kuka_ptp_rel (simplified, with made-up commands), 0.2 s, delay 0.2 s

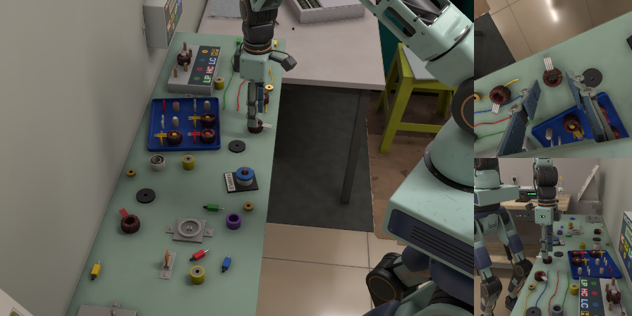R joints -8 53 -25 94 31 40 124, 550 -95 58, -1 0 -100, -39 92 0, 50. Torso joints 375. Camera -100 834 933, 45 -59 -67, -79 -61 1

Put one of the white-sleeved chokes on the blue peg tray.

PTP_REL {A1 0.26, A2 0.78, A3 0.32, A4 -0.28, A5 0.30, A6 -0.51, A7 -0.22}
